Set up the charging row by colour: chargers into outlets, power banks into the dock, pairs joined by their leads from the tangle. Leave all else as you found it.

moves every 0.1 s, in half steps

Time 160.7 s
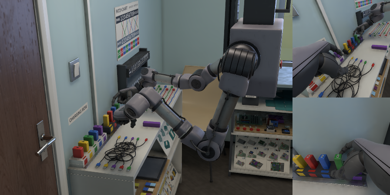C520 R459675708465569437409492541030t522515625i524587625m505534576r489532567l474533561e564632683 L477656604507591540564526428015t521465624i525405626m505465576r489467567l474468561e556658553

Rt499515500i499492501
Rt499512500
hold
hold
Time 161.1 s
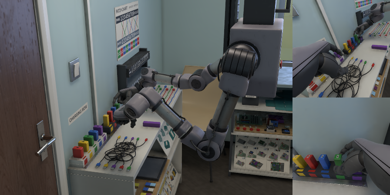C520 R459675708465569437409492541011t521531625i523580626m505534576r489532567l474533561e564632683 L477656604507591540564526428015t521465624i525405626m505465576r489467567l474468561e556658553

Rt500502500
hold
hold
R514484515503500501500
R529472527509498499500
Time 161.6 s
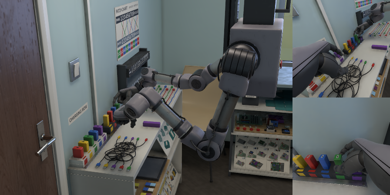C520 R460674709465570437409491541010t521532625i523580626m505534576r489532567l474533561e565633683 L476656604507591540564526428015t521465624i525405626m505465576r489467567l474468561e556658553

R543486516519492497500
R551510491529488498500i500495499
R554526469535488499500i500498499
R554528461536488501500i500500499
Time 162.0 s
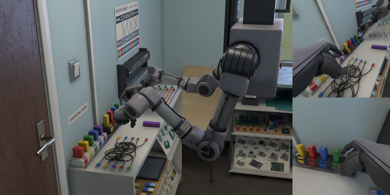C520 R468674710469579448407486535009t521532625i523578625m505534576r489532567l474533561e575642681 L477656604508591540564526428015t521465624i525405626m505465576r489467567l474468561e556658552

R555524460536488501500i500501500
R561518462536488501500
R568512457539490502500
R572506457539492502500
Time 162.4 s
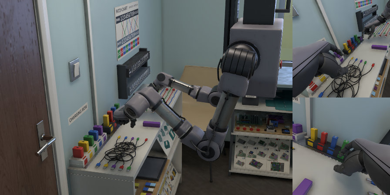C520 R483679702471592472405477520009t521532625i523579625m505534576r489532567l474533561e589653671 L476656604508591540564526428015t521465624i525405626m505465576r489467567l474468561e556658552

R577498461537494503500
R582488465538494504500
R583482471538496504500
R587476476538498504500
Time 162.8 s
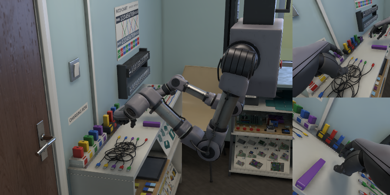C520 R498677696470595495405470511009t521532625i523579625m505534576r489532567l474533561e606659659 L477656604508591540564526428015t521465624i525405626m505465576r489467567l474468561e556658552

R586472483536502505500
R585470489536502505500
R582468496538502504500
R580468499538502504500
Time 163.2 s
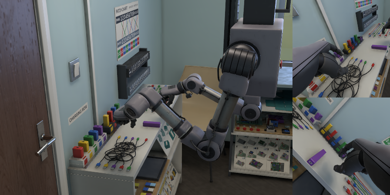C520 R516671694466592521406465502009t521532625i523579625m505534576r489532567l474533561e624661647 L477656604508591540564526428015t521465624i525405626m505465576r489467567l474468561e556658552

R573470504538502504500
R565474506539502502500
R559478508540502501500
R552484507539500502500
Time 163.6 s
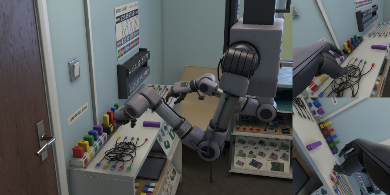C520 R533664696464579550407463492009t521532625i523579625m505534576r489532567l474533561e639658638 L477656604508591540564526428015t521465624i525405626m505465576r489467567l474468561e556658552

R547490511539500499500
R546494516537502495500
R546500521538506493500
R545502523539508490500
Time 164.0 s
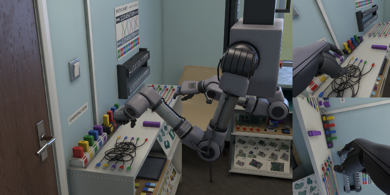C520 R543661700467563570406469484009t521532625i523579625m505534576r489532567l474533561e650653633 L476656604508591540564526428015t521465624i525405626m505465576r489467567l474468561e556658552

R543504523537510488500
R539506520536512489500
R526512512534510490500
R517520504537508491500
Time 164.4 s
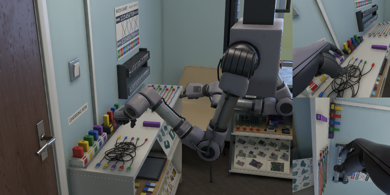C520 R551662705477545586403481484009t521532625i523579625m505534576r489532567l474533561e658649635 L477656604508591540564526428015t521465624i525405626m505465576r489467567l474468561e556658552

R502530492534502498500
R491542482533494503500
R487554475528486506500
R488572465522478505500
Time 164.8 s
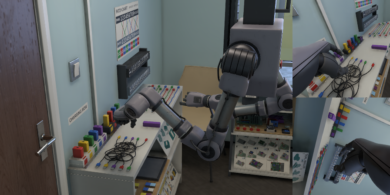C520 R550670702475523594404485478009t521532625i523579625m505534576r489532567l474533561e663646646 L477656604507591540564526428015t521465624i525405626m505465576r489467567l474468561e556658553

R493582462515472502500
R499578468511472498500
R503558479506478499500
R502528492502488499500
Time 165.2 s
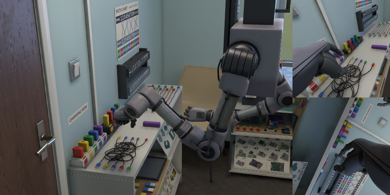C520 R550685695459515590409488460009t521532625i523579625m505534576r489532567l474533561e664645653 L477656604507591540564526428015t521465624i525405626m505465576r489467567l474468561e556658553

R499508498
hold
hold
hold
hold
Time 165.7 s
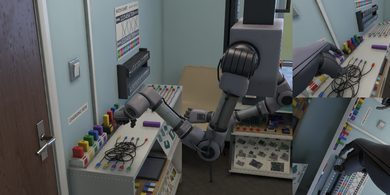C520 R549687694457515589410488458009t521532625i523579625m505534576r489532567l474533561e664645654 L477656604507591540564526428015t521465624i525405626m505465576r489467567l474468561e556658553

R500498500
R500496500
hold
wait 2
B499499501
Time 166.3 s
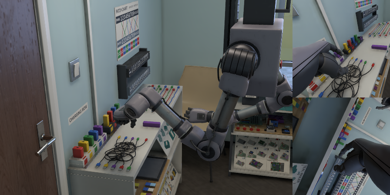C520 R549686694457515589410488458009t521532625i523579625m505534576r489532567l474533561e664645654 L477656604507591540564526428015t521465624i525405626m505465576r489467567l474468561e556658553

B497496507
B493491517
B489485529
B485478539
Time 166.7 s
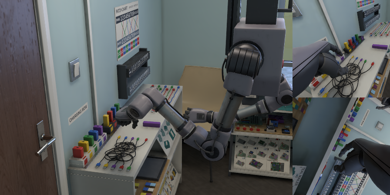C520 R548686694453515587412488454009t521532625i523579625m505534576r489532567l474533561e665645659 L479656600506591540567526431015t521465624i525405626m505465576r489467567l474468561e561658553

B482473548
B479468557
B477465564
B475461571
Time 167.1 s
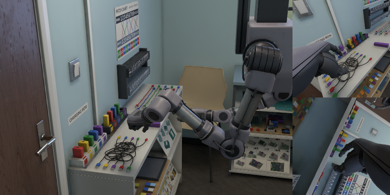C520 R544686693440515578420488441009t521532625i523579625m505534576r489532567l474533561e665645677 L491656589499591541578526443015t521465624i525405626m505465576r489467567l474468561e580658555

B474458575
B473456578
B471454583
B471454582
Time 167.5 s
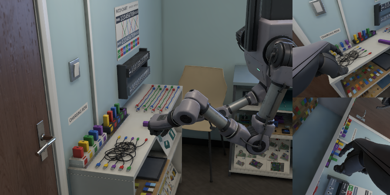C520 R539686690423515562436488424009t521532625i523579625m505534576r489532567l474533561e660645702 L511656577490591540589526462015t521465624i525405626m505465576r489467567l474468561e605658564

B471455581
B472455581
B473458576
B475461570
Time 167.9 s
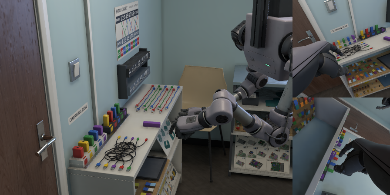C520 R534686687411515543455488411009t521532625i523579625m505534576r489532567l474533561e649645726 L533656570481591536595526484015t521465624i525405626m505465576r489467567l474468561e627658579

B477463566
B480468558
B482473550
R498500497 B484478542
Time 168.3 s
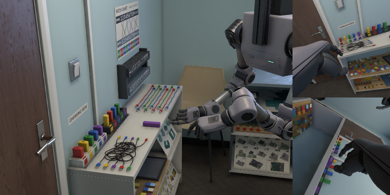C520 R531686683405515527472488405009t521532625i523579625m505534576r489532567l474533561e637645742 L550656568475591532596526501015t521465624i525405626m505465576r489467567l474468561e642658594

B488483532
B492489521
B496495510
hold
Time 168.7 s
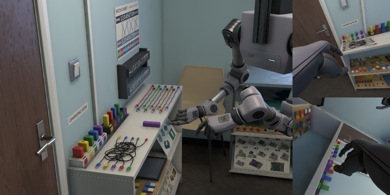C520 R530686681403515520478488403009t521532625i523579625m505534576r489532567l474533561e632645747 L558656568473591530596526507015t521465624i525405626m505465576r489467567l474468561e647658600

hold
hold
hold
hold
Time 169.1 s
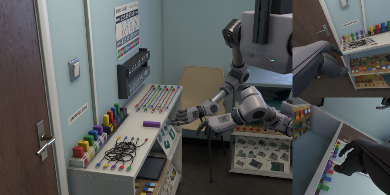C520 R530686681403515520478488403009t521532625i523579625m505534576r489532567l474533561e632645747 L557656568473591530596526507015t521465624i525405626m505465576r489467567l474468561e646658600

hold
R484504493500498500500
R469508489500496500500
R458508493
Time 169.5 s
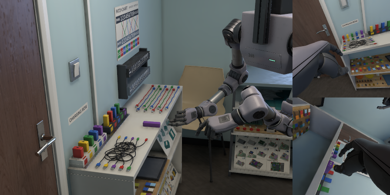C520 R528687680403515519479488403009t521532625i523579625m505534576r489532567l474533561e629646747 L558656568473591530596526507015t521465624i525405626m505465576r489467567l474468561e647658600

R461506501
R477504505
hold
hold
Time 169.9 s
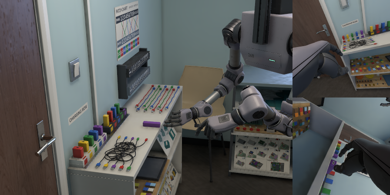C520 R521688680403515518480488403009t521532625i523579625m505534576r489532567l474533561e624647747 L557656568473591530596526507015t521465624i525405626m505465576r489467567l474468561e647658600

R500500500
hold
hold
hold
R499502498
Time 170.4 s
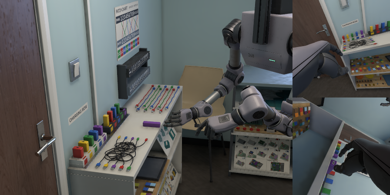C520 R521688680403515518480488403009t521532625i523579625m505534576r489532567l474533561e624647747 L558656568473591530596526507015t521465624i525405626m505465576r489467567l474468561e647658600

hold
hold
hold
R486502504
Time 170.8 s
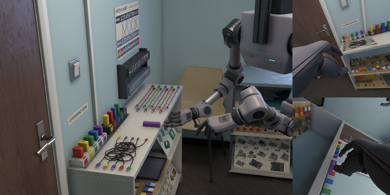C520 R521688680403515518480488403009t521532625i523579625m505534576r489532567l474533561e624647746 L558656568473591530596526507015t521465624i525405626m505465576r489467567l474468561e647658600

R469504507
R460504508498502501500
R462504507
R470504505
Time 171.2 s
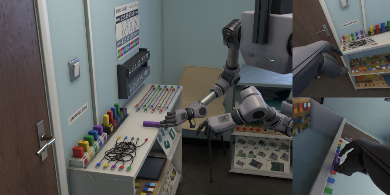C520 R514689681403515519479487403009t521532625i523579625m505534576r489532567l474533561e618648746 L557656568473591530596526507015t521465624i525405626m505465576r489467567l474468561e647658600

R479504504
hold
hold
hold
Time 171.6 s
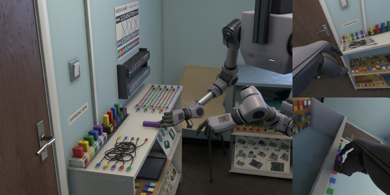C520 R511689682403515519479487403009t521532625i523579625m505534576r489532567l474533561e616649746 L558656568473591530596526507015t521465624i525405626m505465576r489467567l474468561e647658600

hold
hold
Rt501512498i499485501
hold
Ri499488500
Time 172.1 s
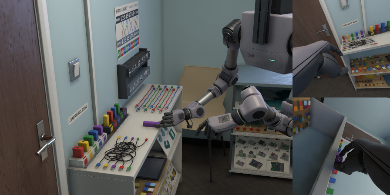C520 R511689682403515519479487403001t521537625i523572627m505534576r489532567l474533561e616649746 L558656568473591530596526507015t521465624i525405626m505465576r489467567l474468561e647658600

Rt501513496i499484497
Rt502520492i499483496
Rt502526488
Rt503528486
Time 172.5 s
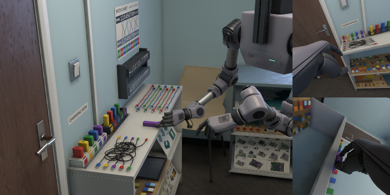C520 R511689682403515519479487403000t521540624i523573627m505534576r489532567l474533561e616649746 L558656568473591530596526507015t521465624i525405626m505465576r489467567l474468561e647658600

Rt503529485
Rt504530483
hold
hold
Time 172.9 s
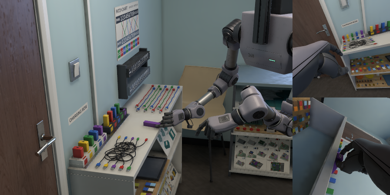C520 R511689682403515519479487403000t521547621i523579628m505534576r489532567l474533561e616649746 L558656568473591530596526507015t521465624i525405626m505465576r489467567l474468561e647658600

R498478501
R492454503496502500500
R481432507487508501500
R470420509479514504500
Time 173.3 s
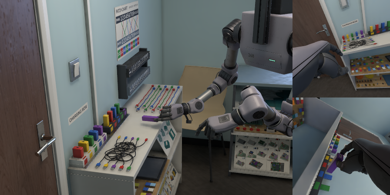C520 R509679683404516521476481405000t521547621i523579628m505534576r489532567l474533561e615647748 L558656568473591530596526507015t521465624i525405626m505465576r489467567l474468561e647658600

R464418513473518503500
R462422522469522503500
R461430529468522501500
R463436531468524499500
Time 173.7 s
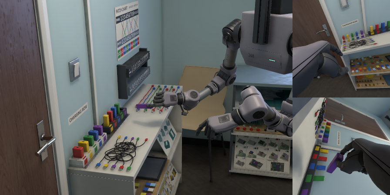C520 R501664688407522531463461416000t521547621i523579628m505534576r489532567l474533561e613648748 L558656568473591530596526507015t521465624i525405626m505465576r489467567l474468561e647658600

R465446534469524496500
R467458535470522493500
R470468535470522490500
R472476534471520488500
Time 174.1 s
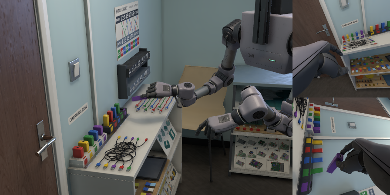C520 R494656696415536539447447434000t521547621i523579628m505534576r489532567l474533561e610649746 L558656568473591530596526507015t521465624i525405626m505465576r489467567l474468561e647658600

R474486530469520484500
R475494528470518483500
R475500525470516483500
R475504525469514481500
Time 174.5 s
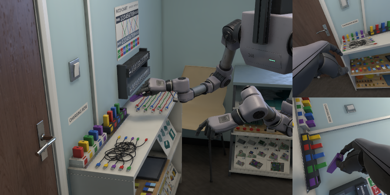C520 R489656701426555538433442453000t521547621i523579628m505534576r489532567l474533561e605649745 L558656568473591530596526507015t521465624i525405626m505465576r489467567l474468561e647658600

R476508522470512479500
R476510518470512479500
R475512516470512479500
R476512515471512480500
